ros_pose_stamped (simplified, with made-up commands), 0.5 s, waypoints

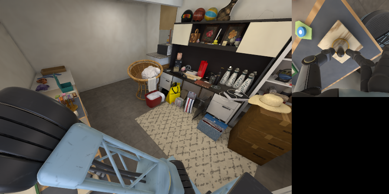R 402 404 92, 0 0 -100, -66 -75 0, 33, tips 0 -29 176, 30 125 157, 0 27 178, -30 125 157. Base. Camera 16 161 894, 71 -41 -58, -50 -87 0
pose: {position: {x: 0.4017, y: 0.4044, z: 0.0918}, orientation: {x: 0.935, y: -0.355, z: -0.001, w: 0.002}}
gripper: {position: 0.0325}
thumb: {thumb_x: 0.0000, thumb_y: -0.0289, thumb_z: 0.1761}
index: {index_x: 0.0303, index_y: 0.1246, index_z: 0.1569}
middle: {middle_x: 0.0000, middle_y: 0.0269, middle_z: 0.1780}
ring: {ring_x: -0.0303, ring_y: 0.1245, ring_z: 0.1569}
base: {forward: 0.0000, left: 0.0000, turn_left: 0.000}

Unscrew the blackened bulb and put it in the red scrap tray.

pose: {position: {x: 0.4018, y: 0.4042, z: 0.0918}, orientation: {x: 0.936, y: -0.353, z: -0.001, w: 0.001}}
gripper: {position: 0.0199}
thumb: {thumb_x: 0.0000, thumb_y: -0.0212, thumb_z: 0.1761}
index: {index_x: 0.0303, index_y: 0.1250, index_z: 0.1572}
middle: {middle_x: 0.0000, middle_y: 0.0197, middle_z: 0.1780}
ring: {ring_x: -0.0303, ring_y: 0.1250, ring_z: 0.1572}
